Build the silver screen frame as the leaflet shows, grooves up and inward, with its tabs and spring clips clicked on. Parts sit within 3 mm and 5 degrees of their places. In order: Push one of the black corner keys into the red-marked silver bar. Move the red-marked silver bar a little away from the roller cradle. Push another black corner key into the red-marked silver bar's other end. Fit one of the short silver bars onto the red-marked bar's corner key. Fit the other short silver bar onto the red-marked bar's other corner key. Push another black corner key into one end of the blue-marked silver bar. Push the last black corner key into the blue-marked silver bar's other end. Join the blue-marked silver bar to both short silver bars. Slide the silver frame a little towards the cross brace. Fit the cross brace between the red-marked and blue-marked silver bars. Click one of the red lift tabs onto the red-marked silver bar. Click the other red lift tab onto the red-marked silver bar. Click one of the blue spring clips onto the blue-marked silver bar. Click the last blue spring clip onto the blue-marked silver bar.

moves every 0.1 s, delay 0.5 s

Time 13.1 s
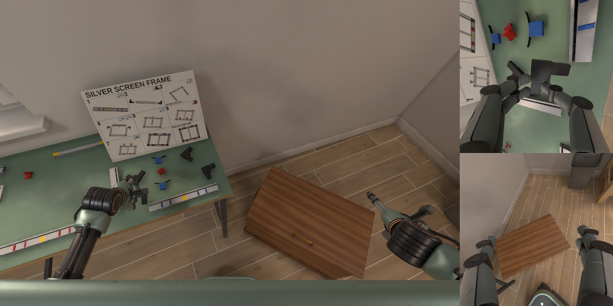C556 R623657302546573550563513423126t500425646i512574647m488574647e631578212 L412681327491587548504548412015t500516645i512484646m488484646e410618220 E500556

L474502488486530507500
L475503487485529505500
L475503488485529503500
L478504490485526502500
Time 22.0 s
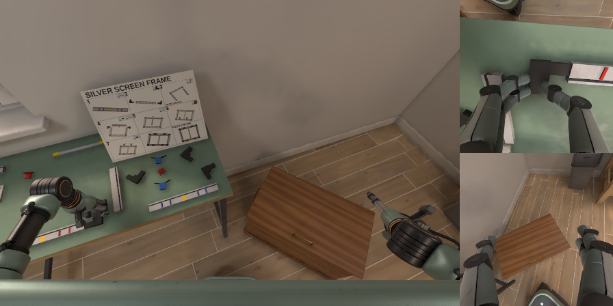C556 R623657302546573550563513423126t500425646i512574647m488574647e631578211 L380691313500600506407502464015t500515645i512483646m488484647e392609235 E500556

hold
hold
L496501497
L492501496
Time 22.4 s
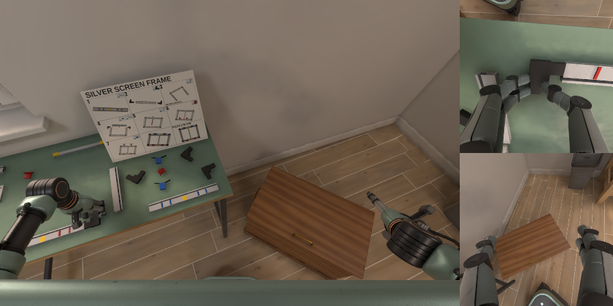C556 R623657302546573550563513423126t500425646i512574647m488574647e631578211 L378691312500600506407502464015t500515645i512483646m488484647e392608235 E500556

L489501495
L488501495
L489501495
L493501496
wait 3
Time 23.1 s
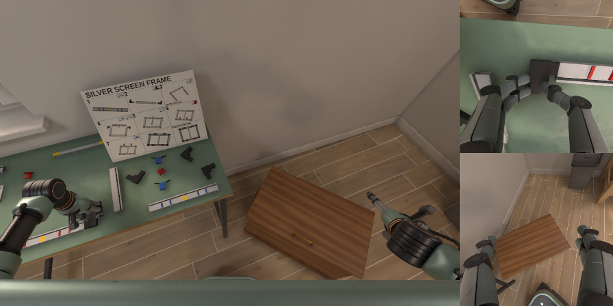C556 R623657302546573550563513423126t500425646i512574647m488574647e631578211 L375691311500600506407502464015t500515645i512483646m488484647e390606234 E500556

Lt500493498m500508497
hold
hold
L499500498t500497499i500504499m500504499
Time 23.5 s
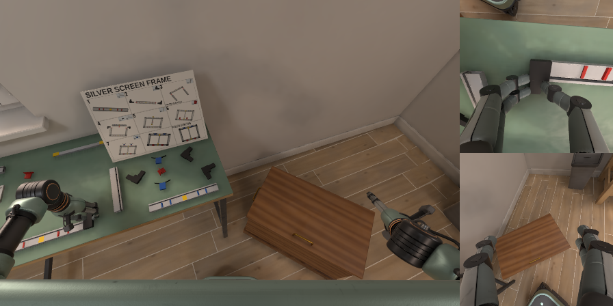C556 R623657302546573550563513423126t500425646i512574647m488574647e631578211 L373691310500600506407502464015t500515645i512483646m488484647e389606234 E500556

Lt500500499i500501500m500500501
L499499499t500501500i500498500m500498500
L499498500t500503500i500497500m500497500
L500493500t500503500i500496500m500496499
L501486499502500501500t500509500i500492500m500493500
L503479495509499506500t500516500i500485500m500485500
L508474492517499511500t500516500m500486500
L513475490521500514500
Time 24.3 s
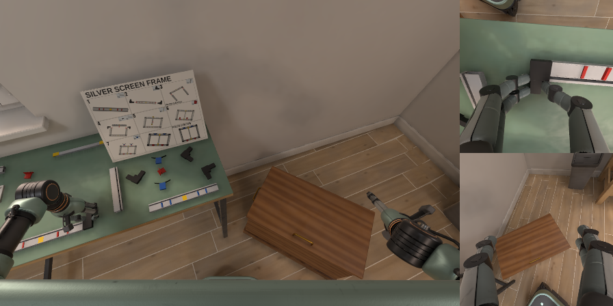C556 R623657302546573550563513423126t500425646i512574647m488574647e631578211 L373691310500600505407502464017t500517645i512482647m488483648e389605234 E500556

L514479490523500515500
L512486494519500511500
L508492498511500505500
L503497500504500502500
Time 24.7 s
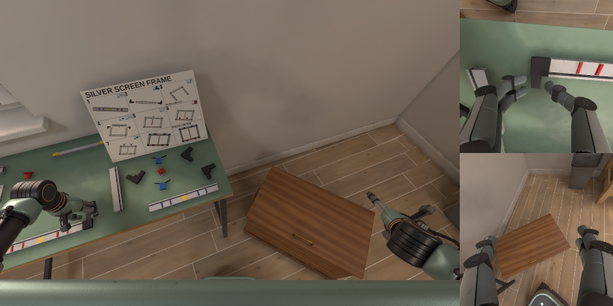C556 R623657302546573550563512423126t500425646i512574647m488574647e631578211 L373686309496599511407500463033t500525646i512474647m488476647e385601229 E500556

L500499500501500501500
hold
L499500499
hold
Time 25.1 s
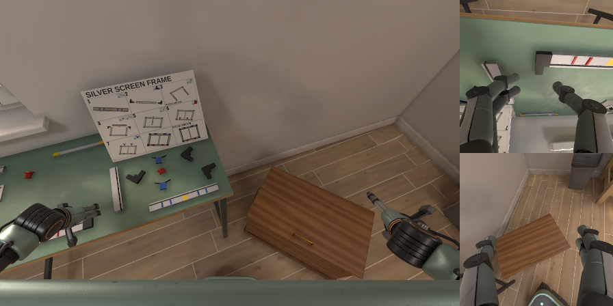C556 R623657302546573550563513423126t500425646i512574647m488574647e631578212 L378677307477589539408493462053t500536646i512465647m488466647e379590214 E500556

B501505506
B502518520
B502534537
B502545547
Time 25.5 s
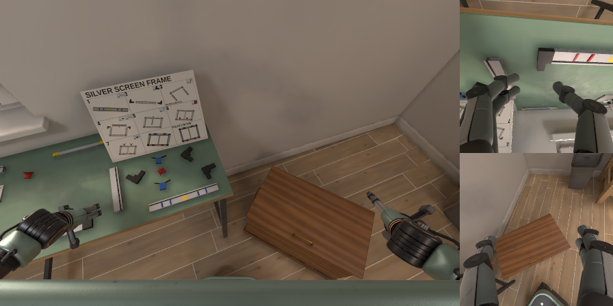C556 R623657302546573550563513423126t500425646i512574647m488574647e631578211 L379676307475587543408492462054t500536646i512465647m488465647e379590212 E500556

B503548550
B503540541
B501523525
hold
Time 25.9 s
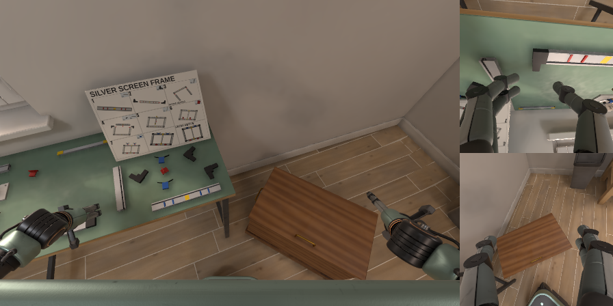C556 R622658302546573550563513423126t500425646i512574647m488574647e628578212 L377676307474587543408491462054t500536646i512465647m488465647e376590213 E500556

hold
hold
hold
hold
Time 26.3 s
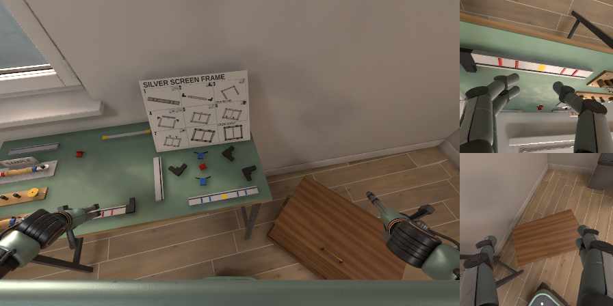C556 R625656302547573550563512423126t500425646i512574647m488574647e635578211 L380678307476587543408493462054t500536646i512465647m488465647e383589211 E500556

hold
hold
hold
hold
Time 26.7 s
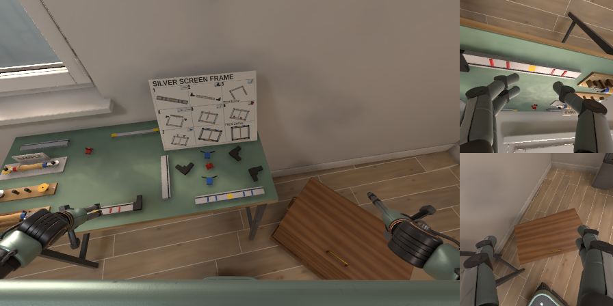C556 R622658302546574550563513423126t500425646i512574647m488574647e628578212 L377675307474587543408492462054t500536646i512465647m488465647e377590213 E500556

hold
L500500501499494496500
L499501503498488492500
L498502505498480488500
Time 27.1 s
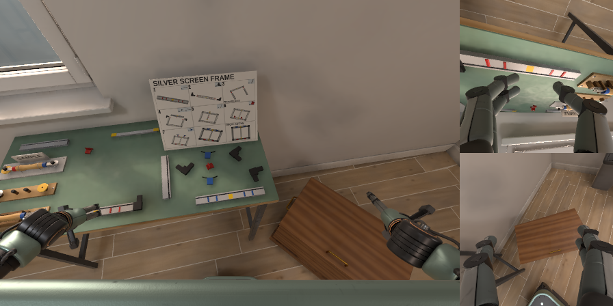C556 R623657302546573550563512423126t500425646i512574647m488574647e632578211 L379677307475587543408492462054t500536646i512465647m488465647e381590212 E500556

L499502505497474485500
L500502506495472484500
L500502506495472485500
L500502506495471487500
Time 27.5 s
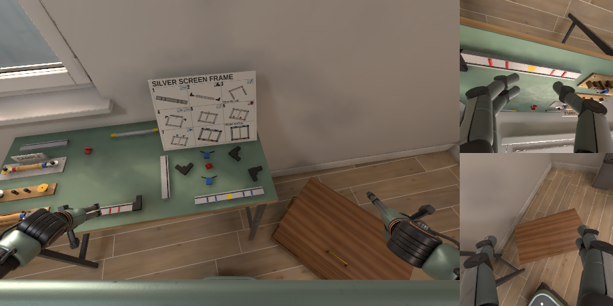C556 R623657302546573550563513423126t500425646i512574647m488574647e631578212 L378677307476588541410495457054t500536646i512465647m488465647e379591214 E500556

L500503506493470487500
L500503506493470488500
L500504506492470490500
L500504506492470492500
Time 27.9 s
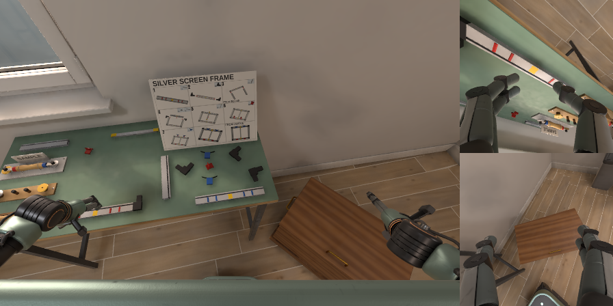C556 R623657302546573550563513423126t500425646i512574647m488574647e631578212 L378678309482594529429508430054t500536646i512465647m488465647e380594219 E500556

L500504506492472493500
L500504504493478495500
L500504502495484497500
L499504501498491499500
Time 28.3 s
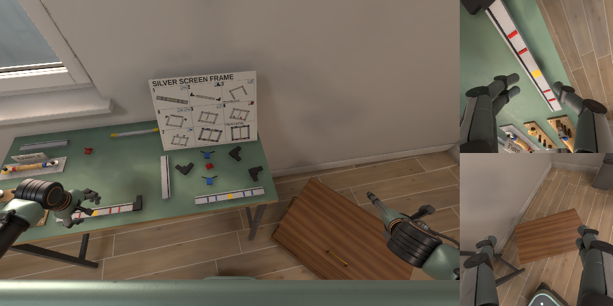C556 R623657302546573550563513423126t500425646i512574647m488574647e631578212 L378680312492599513474510404054t500536646i512465647m488465647e385602229 E500556

L500504500499497499500
L500503499
hold
L500500499
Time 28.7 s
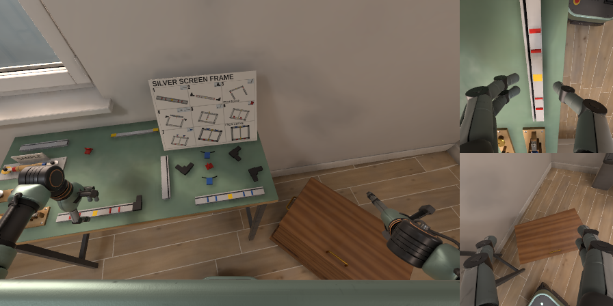C556 R623657302546573550563513423126t500425646i512574647m488574647e631578211 L379682314499600500509500400054t500536646i512465647m488465647e389606237 E500556

hold
hold
hold
L498504499t500495500i500505500m500505500
